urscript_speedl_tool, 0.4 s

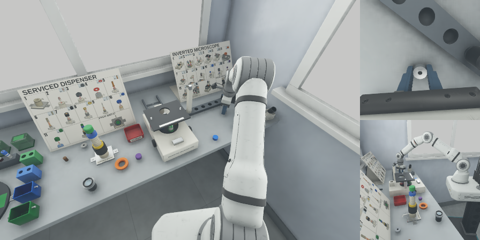R 261 660 714, 0 100 0, 39 1 92, 27. Base. Camera 1525, 0 72 69, 100 0 0

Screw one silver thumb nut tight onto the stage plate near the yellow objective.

speedl(in_tool([0.036, -0.039, -0.121, 0.00, 0.00, -0.36]), a=5)
rq_move(253)
set_base([0.000, 0.000, 0.000])
